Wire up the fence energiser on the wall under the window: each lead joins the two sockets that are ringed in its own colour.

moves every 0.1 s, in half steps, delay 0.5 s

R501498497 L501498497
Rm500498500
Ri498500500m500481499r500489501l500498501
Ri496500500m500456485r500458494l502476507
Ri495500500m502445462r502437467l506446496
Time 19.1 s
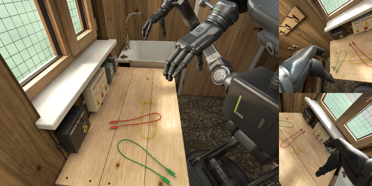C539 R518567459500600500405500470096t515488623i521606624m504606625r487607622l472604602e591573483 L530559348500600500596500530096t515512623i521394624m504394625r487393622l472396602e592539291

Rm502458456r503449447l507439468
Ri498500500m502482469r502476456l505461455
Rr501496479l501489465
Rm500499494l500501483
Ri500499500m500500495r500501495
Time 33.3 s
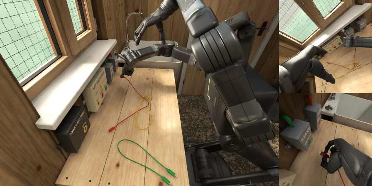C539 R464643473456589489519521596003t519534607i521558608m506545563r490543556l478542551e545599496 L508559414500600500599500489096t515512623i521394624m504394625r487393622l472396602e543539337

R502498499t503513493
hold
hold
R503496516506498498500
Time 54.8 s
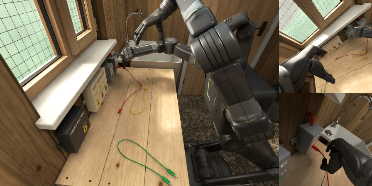C539 R465641510479596518491480598013t517527606i517567608m506543572r490541563l478539557e552595502 L508560414500600500599500489096t515512623i521394624m504394625r487393622l472396602e543539337

R495508380489454504500e492502494
R496508377489454504500e486506490
R498510377489456504500e483506487
R500512376490456501500e481510485
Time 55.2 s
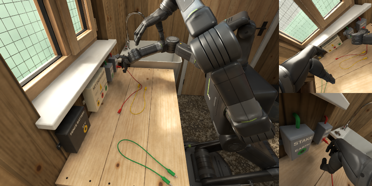C539 R464640488472596505465485592013t517527607i517567608m506543574r490541565l478539559e554595503 L508560414500600500599500489096t515512623i521394624m504394625r487393622l472396602e542539337

R501516378490456501500e477510482
R502518375490456501500e474512479
R505520377487456500500e474514477
R509522377487458500500e473516475
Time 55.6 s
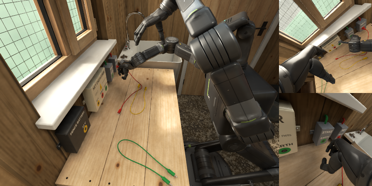C539 R463642467470595492442489581012t518528607i517567608m506543574r490540566l479539559e553595502 L508560414500600500599500489096t515512623i521394624m504394625r487393622l472396602e543539337

R511524383489460499500
R510528388491462499500
R508532401491466499500
R507534416493472498500e474522471
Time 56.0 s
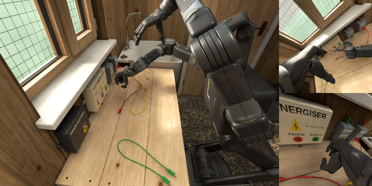C539 R463646441475594476420494559012t518528607i517567608m506543574r490540566l479539559e547598498 L508560414500600500599500489096t515512623i521394624m504394625r487393622l472396602e543539337

R506536435496480499500e479518475
R506534454497486499500
R505524475
hold
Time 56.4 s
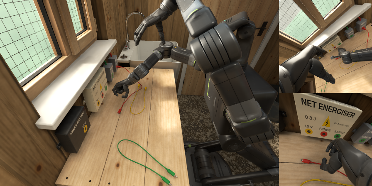C539 R464652419484592465407498538012t518528607i517567608m506543574r490540566l479539559e541602492 L508560414500600500599500489096t515512623i521394624m504394625r487393622l472396602e543539337

R501500497
hold
hold
R498510492500502500500
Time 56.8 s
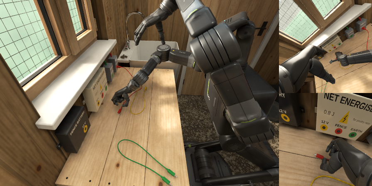C539 R465658410488591461404500528012t518528607i517567608m506543574r490540566l479539559e538605488 L508560414500600500599500489096t515512623i521394624m504394625r487393622l472396602e543539337

R494522489
R495530485500502500500
R496526487
R498522488
R499516492
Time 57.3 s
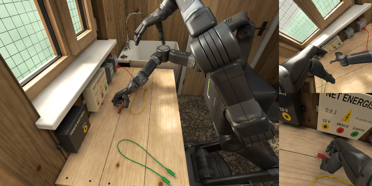C539 R465659409488591461404499528012t518528607i517567608m506543574r490540566l479539559e538605487 L508560414500600500599500489096t515512623i521394624m504394625r487393622l472396602e543539337

R502510493
R501504496
R501504496
hold
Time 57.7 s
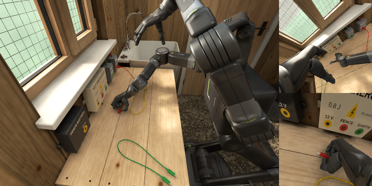C539 R464664407488591461404500529012t518528607i517567608m506543574r490540566l479539559e536609485 L508560414500600500599500489096t515512623i521394624m504394625r487393622l472396602e543539337

hold
hold
Rt500505500i501495500
hold
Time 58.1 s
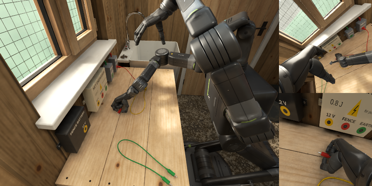C539 R464666407488591461404500529012t518528606i517566608m506543574r490540566l479539559e536610484 L508559414500600500599500489096t515512623i521394624m504394625r487393622l472396602e543539337

hold
Ri500495500
hold
Rt499497500i500495500
Rt500503499i501496498
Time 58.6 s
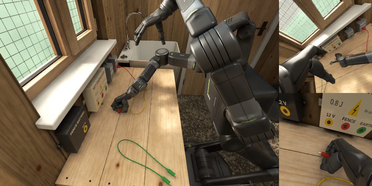C539 R464666407488591461404500529009t518529606i518564608m506543574r490540566l479539559e536610484 L508560414500600500599500489096t515512623i521394624m504394625r487393622l472396602e543539337

Rt501514493i503487492m500500498r500501498l500500498
Rt503524487i505480485m500500497r500500497
Rt503526484i504477483m500500497l501500497
Rm500500497r500500497
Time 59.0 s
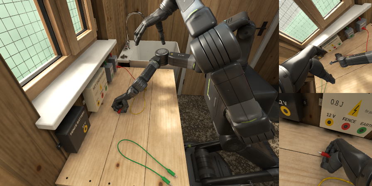C539 R464666406488591461404499529005t518532606i518560608m506543574r490540566l479539559e536610484 L508560414500600500599500489096t515512623i521394624m504394625r487393622l472396602e543539337

Rm500500497r500500497l501501498
Ri505477484m500500497l500500498
Rm500500497r500500497l500500498
hold
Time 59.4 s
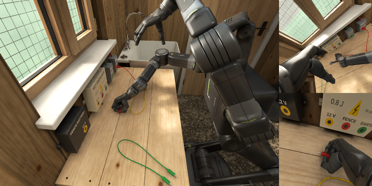C539 R464666406488591461404500529001t518534605i520557606m506543572r490540564l479539557e536610484 L508560414500600500599500489096t515512623i521394624m504394625r487393622l472396602e543539337

R500498500499502498500m500500497r500501497l500501498
R501484504499504496500
R502466508498508492500e501474502
R505446515495518485500t503522485i505478484m500501498r500501498l500501498
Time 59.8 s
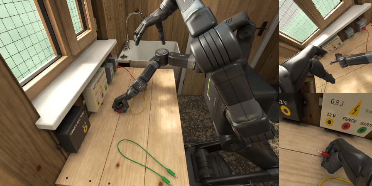C539 R464666406488591461404499529000t518535605i519558607m506543568r490540561l479539555e536610484 L508560414500600500599500489096t515512623i521394624m504394625r487393622l472396602e543539337

R509440522493528477500t502518489i504481488m500501498
R512446530488536470500t501514492i503484491m500500497r500501498l500501498
R512454530483538466500t501510495i502488494m500501498
R512464530480542464500i502488493r499501499l500501499
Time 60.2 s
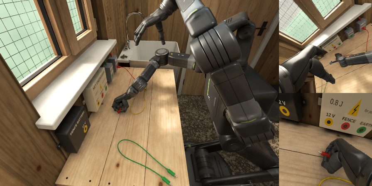C539 R464664407489591460405502531000t518535605i518558607m506543565r490541558l479540552e536608484 L508560414500600500599500489096t515512623i521394624m504394625r487393622l472396602e543539337

R510468526478542465500m500501500r499502500l500501500
R509474520477542467500e501490502
R507478517473542469500m500500501e501494502
R504482513472542471500
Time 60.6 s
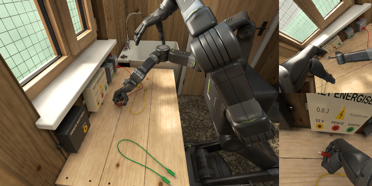C539 R466654412496589455415521549001t517535605i518558608m506544562r490542556l478541550e536602485 L508560414500600500599500489096t515512623i521394624m504394625r487393622l472396602e543539337

R501484510471542474500
R498488507467542477500
R494490506466544479500
R489492506465544482500
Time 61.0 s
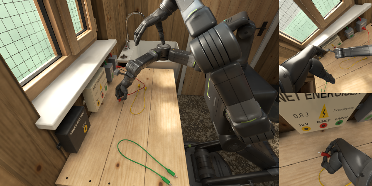C539 R467649416500581442438546564002t517534606i518558608m506545562r490543556l478542550e537601486 L508560414500600500599500489096t515512623i521394624m504394625r487393622l472396602e543539337

R485492505463542482500
R478496503462542485500
R472496505461542489500t502512494i503487493
R466500505460542494500e510524512
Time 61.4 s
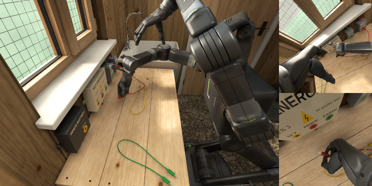C539 R467646417494568427466568565002t517534605i518558608m506545562r490543556l478542550e538603488 L508560414500600500599500489096t515512623i521394624m504394625r487393622l472396602e543539337

R463504508461540496500
R456506508464538499500
R454510508468534500500
R458512507477524501500
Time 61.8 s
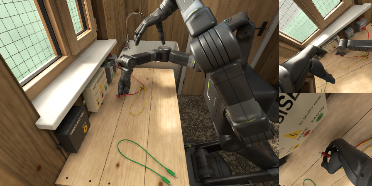C539 R462645418478549416490585552002t517534605i518558608m506545562r490543556l478542550e539608490 L508560414500600500599500489096t515512623i521394624m504394625r487393622l472396602e543539337

R466512505486514502500
R482506502494506502500
hold
R502498499500502500500
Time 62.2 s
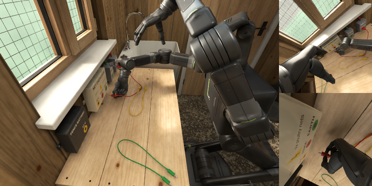C539 R453645420457530415502595532002t517534605i518558608m506545562r490544556l478542550e541613491 L508560414500600500599500489096t515512623i521394624m504394625r487393622l472396602e543539337

hold
hold
R501498497
hold
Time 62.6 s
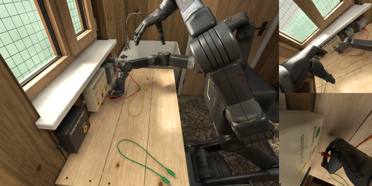C539 R448647421451524416504597525002t517534605i518558608m506545562r490543556l478542550e540615490 L508560414500600500599500489096t515512623i521394624m504394625r487393622l472396602e543539337

hold
hold
hold
hold
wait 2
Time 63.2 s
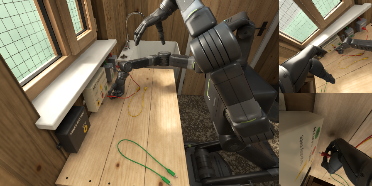C539 R448647421451524416504597525002t517535605i518558608m506545562r490543556l478542550e541615490 L508560414500600500599500489096t515512623i521394624m504394625r487393622l472396602e543539337

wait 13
R499496498
R491496499500502500500
R483494499500506500500
R481494500
R484496501
R489496499
R491496499
R493496498
hold
